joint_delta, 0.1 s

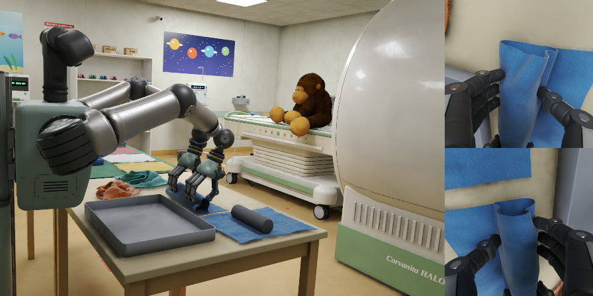R joints 114 -19 -135 54 -66 69 -27, 525 80 846, -37 1 -93, -92 -12 36, 48, tips 0 -33 145, 23 27 146, 0 33 147, -23 32 147. L joints 119 28 -130 88 -75 46 -32, 507 221 844, -36 -10 -93, 92 12 -37, 50, tips 0 34 144, 23 -28 146, 0 -33 146, -23 -33 147. Torso joints 572. Base. Camera 14 -1173 1233, 42 89 -15, 91 -42 5

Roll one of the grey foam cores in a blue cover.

R492486476477511519497485t500510498i500495499m500495499r500495499 L492492496484503501494485t500492498i500501500m500506499r500506499 B500500500
